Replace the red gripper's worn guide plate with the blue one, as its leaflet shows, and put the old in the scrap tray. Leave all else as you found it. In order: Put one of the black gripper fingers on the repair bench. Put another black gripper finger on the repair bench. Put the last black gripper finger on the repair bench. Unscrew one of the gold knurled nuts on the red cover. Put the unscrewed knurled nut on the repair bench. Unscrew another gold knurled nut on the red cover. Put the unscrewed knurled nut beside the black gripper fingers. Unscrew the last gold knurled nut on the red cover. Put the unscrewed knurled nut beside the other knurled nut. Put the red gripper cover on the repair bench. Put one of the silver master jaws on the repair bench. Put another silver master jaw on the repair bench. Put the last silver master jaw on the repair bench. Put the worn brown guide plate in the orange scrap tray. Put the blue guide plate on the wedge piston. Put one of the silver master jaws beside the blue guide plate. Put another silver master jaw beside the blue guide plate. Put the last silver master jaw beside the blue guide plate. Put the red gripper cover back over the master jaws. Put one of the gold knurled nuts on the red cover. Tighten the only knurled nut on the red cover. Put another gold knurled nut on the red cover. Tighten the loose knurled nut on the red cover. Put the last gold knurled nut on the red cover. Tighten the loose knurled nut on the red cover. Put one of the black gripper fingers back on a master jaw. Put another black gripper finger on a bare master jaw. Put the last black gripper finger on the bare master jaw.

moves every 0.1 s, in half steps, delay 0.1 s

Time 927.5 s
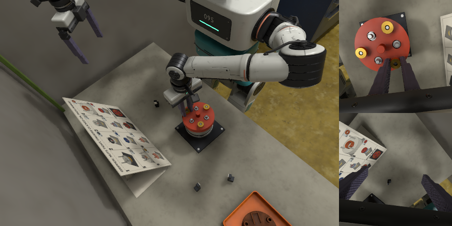C559 R409629401500600500523500597128e437590465 L491682354500600500413500450023e560597329

L500500500500608500500e500516492
L500500500500608500500
L500500500500608500500
L500500500500608500500
L500500500500608500500
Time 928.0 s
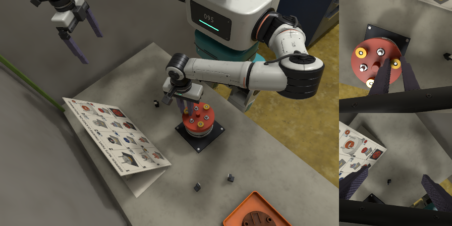C559 R408629401500600500523500597128e437590465 L491682354500600500409500540023e560603326

L500500500500608500500e498516494
L500500500500608500500
L500500500500608500500
L502500499500608500500e499512496
L502500499500608500500
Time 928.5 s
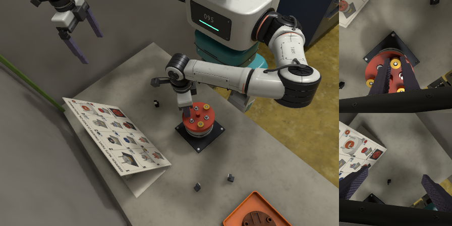C559 R408629401500600500523500597128e437590465 L491682355500600500499500600023e560608324

L502500499500608500500
L500500500500608500500
L500500500500608500500e498508499
L500500500500608500500
L500500500500608500500
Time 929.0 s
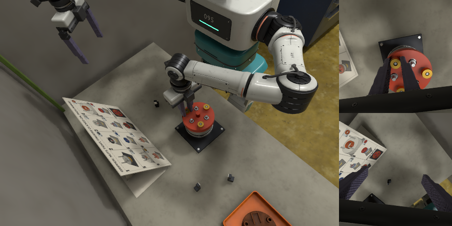C559 R409629401500600500523500597128e437590465 L491682355500600500586500552023e559612323

L500500500500608500500
L500500500500608500500
L499500498500608500500e501508498
L500500500500608500500
L500500500500608500500
